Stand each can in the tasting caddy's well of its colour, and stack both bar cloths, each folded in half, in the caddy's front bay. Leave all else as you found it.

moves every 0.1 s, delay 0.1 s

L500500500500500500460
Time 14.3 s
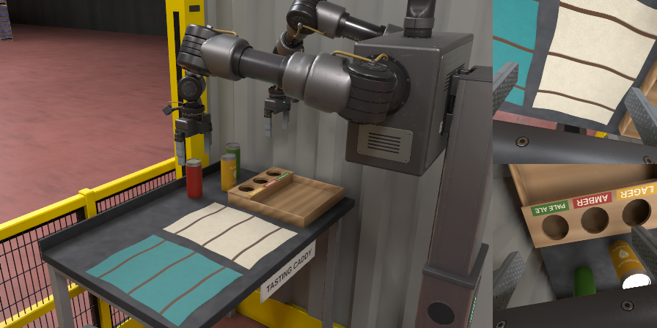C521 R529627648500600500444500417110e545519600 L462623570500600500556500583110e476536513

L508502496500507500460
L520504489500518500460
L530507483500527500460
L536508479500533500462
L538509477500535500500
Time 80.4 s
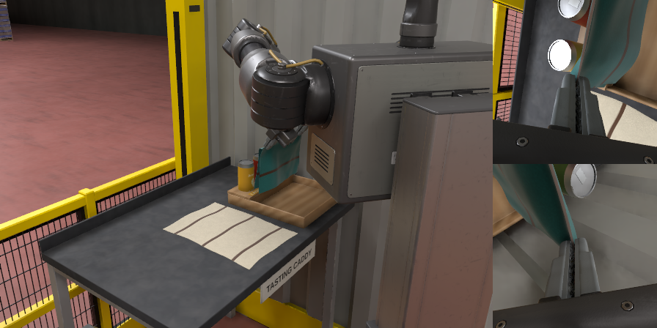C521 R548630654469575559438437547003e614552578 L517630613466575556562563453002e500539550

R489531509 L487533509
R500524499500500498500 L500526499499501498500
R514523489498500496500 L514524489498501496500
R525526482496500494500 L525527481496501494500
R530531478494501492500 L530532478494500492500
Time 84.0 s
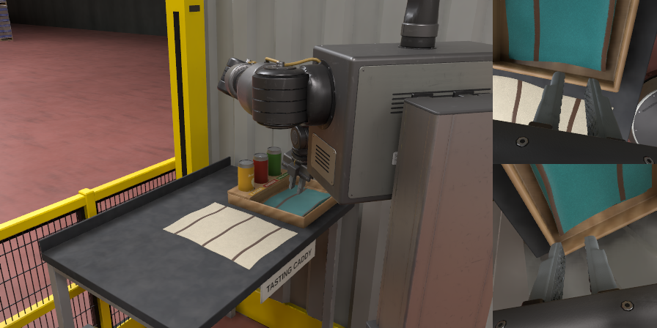C521 R575655624495595532431474567023e624555580 L540655588494595530570525433028e495558549

R492460473482517501500 L471459498483518500500e480462494
R493461474483517500500 L473461498484517499500e485464494
R493465476485515499500 L476466499487515498500
R494471481488512499500 L481473499490511498500
R496484488493507499500 L488486498494506499500
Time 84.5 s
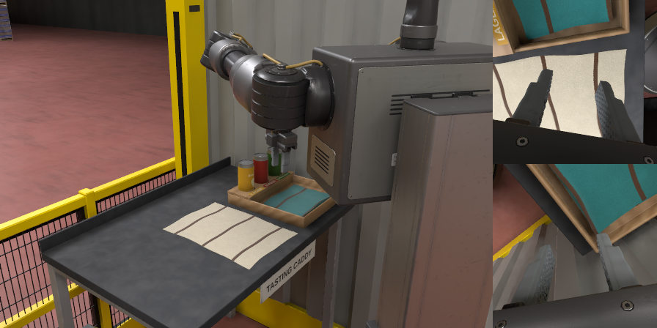C521 R571637612499600506452494587045e621544580 L526636588499600506548505412045e485541547

hold
R500499500499501500500
hold
hold
L500500500 B500500504
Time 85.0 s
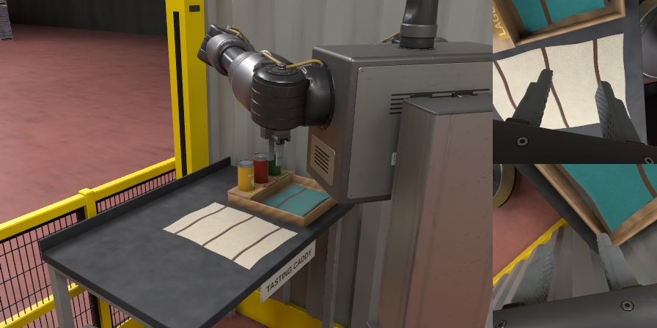C521 R570632610500600500458500591045e619543579 L523633587501600500543500410045e485538546

B500500515
R499500499 B501500531
R497500499 L498500499 B503500547
L496500499 B504500559
B504500565
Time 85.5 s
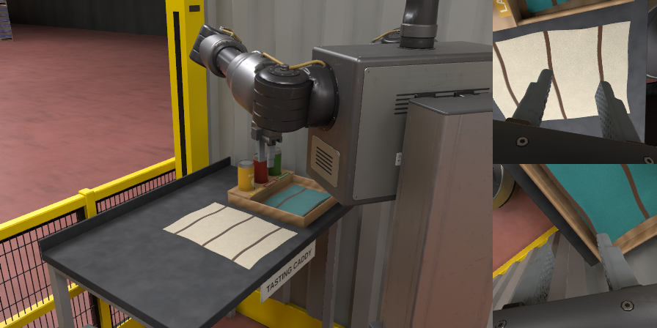C521 R558633608500600500450500587045e608543582 L513632582500600500550500414045e477538538

L498500499 B503500570
R501499499500499500500 B503500571
R501499499 B503500567
B503500560
B502500548
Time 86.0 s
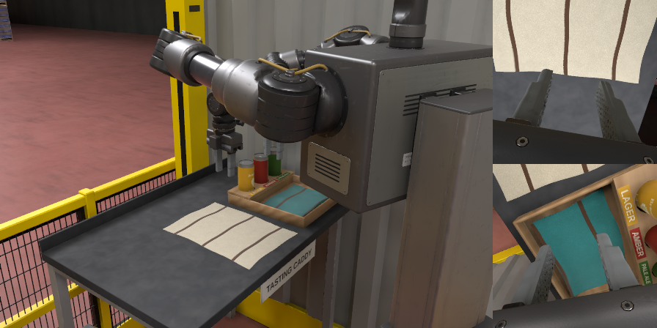C521 R519633599500600500430500571045e575543586 L482632563500600501570500429045e459538511

R501500501 B501500532
L502500502 B500500516
R505499502500501501500 L504499502
hold
hold
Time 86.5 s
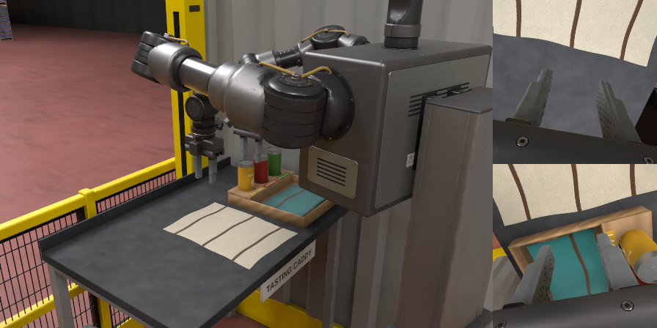C521 R505633593500600500423500564045e562543586 L472633553501600501577500436045e454538500

hold
hold
R499515500 L499515500
R500531501 L500531501
R499547502 L499547502
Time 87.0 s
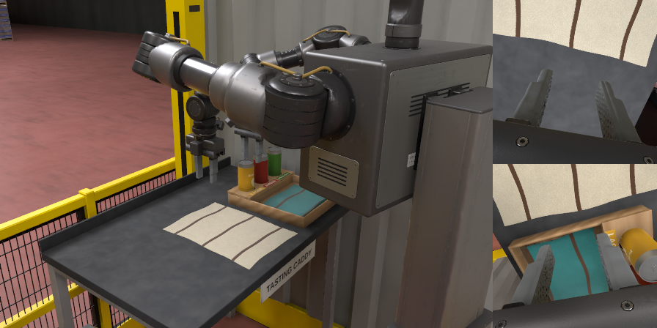C521 R505634593500600500423500564045e562543586 L472634553500600501577500436045e454539500

R497553503 L498553503
R497557501 L497557502
R497557500 L497557501e511538508
R498556500501500500500 L498556501
R499555501 L499555501500501500500
